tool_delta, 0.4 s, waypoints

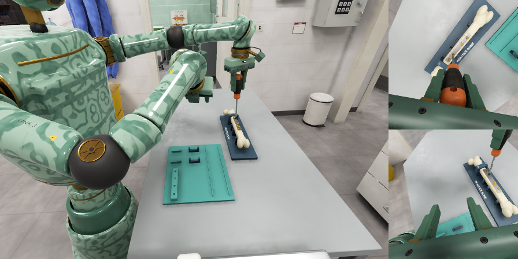R 6 275 621, 12 71 69, 99 -1 -17, 50. L 167 285 743, 2 100 2, -89 3 -45, 33. Base. Camera 1345, -2 54 84, 100 3 0

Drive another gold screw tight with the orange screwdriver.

R500500501500499500500 L500497501502500612467 B500500500
